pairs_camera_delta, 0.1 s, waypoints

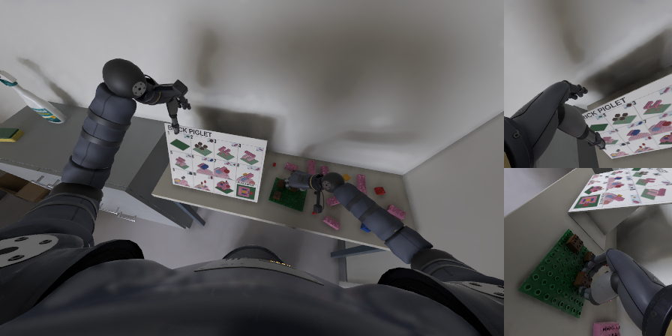R 197 89 787, 9 29 95, -93 -31 19, 25, tips 14 26 124, 24 66 125, 6 67 125, -10 43 57, -22 41 51. L -237 -170 568, 0 52 85, -9 85 -52, 96, tips 15 12 123, 21 -106 124, 4 -106 125, -13 -107 122, -28 -104 102. Base. Camera 1507, 0 -52 -85

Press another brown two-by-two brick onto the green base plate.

R: position x=+0 y=+8 z=+9 rotation rx=-0.1 ry=-0.2 rz=-0.5 grip=-15 thumb thumb_x=+6 thumb_y=+43 thumb_z=-20 index index_x=-3 index_y=-21 index_z=-8 middle middle_x=-1 middle_y=-19 middle_z=-9 ring ring_x=+0 ring_y=-1 ring_z=-1 little little_x=+1 little_y=+0 little_z=+1 | L: position x=+1 y=+0 z=+0 rotation rx=-0.1 ry=+0.0 rz=+0.0 | base forward=+0 left=+0 turn_left=-0.1
